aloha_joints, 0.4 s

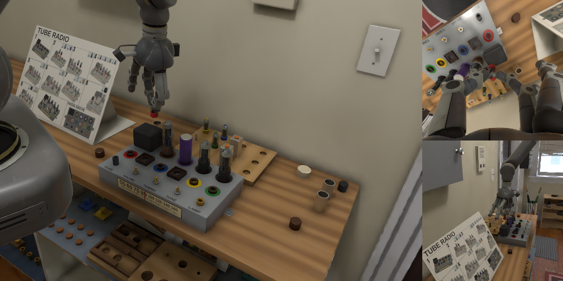R joints -15 34 19 110 -25 42 -48, 501 278 199, 1 6 -100, 18 98 6, 14, tips 0 -19 175, 30 97 175, 0 18 178, -30 103 173. Torso joints 884. Base. Camera 53 -463 610, 57 63 -52, 77 -63 7
[-0.260, 0.587, 0.340, 1.920, -0.430, 0.741, -0.845, 0.09, 0.000, -0.019, 0.175, 0.030, 0.097, 0.175, 0.000, 0.018, 0.178, -0.030, 0.103, 0.173, 0.884, 0.000, 0.000, 0.000]

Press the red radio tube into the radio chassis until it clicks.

[-0.347, 0.574, 0.314, 2.111, -0.421, 0.531, -0.673, 0.00, 0.000, -0.004, 0.168, 0.030, 0.094, 0.177, 0.000, -0.008, 0.167, -0.030, 0.108, 0.170, 0.884, 0.000, 0.000, 0.000]
